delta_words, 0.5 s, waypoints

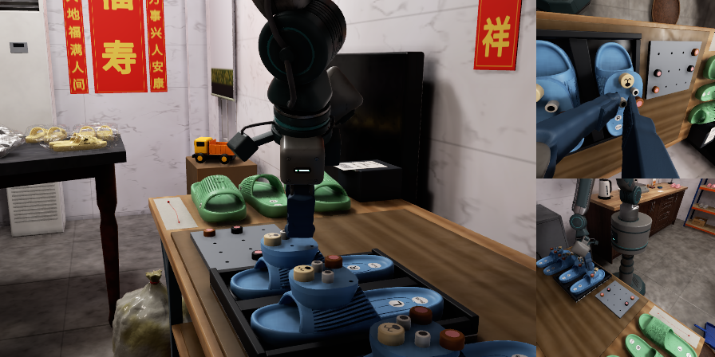R 40 206 667, 1 92 40, 3 -40 92, 10. Camera 322, 0 22 98, 100 0 0

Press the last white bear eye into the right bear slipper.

R left 4 down 17 near 2 tipaway 0 close 2
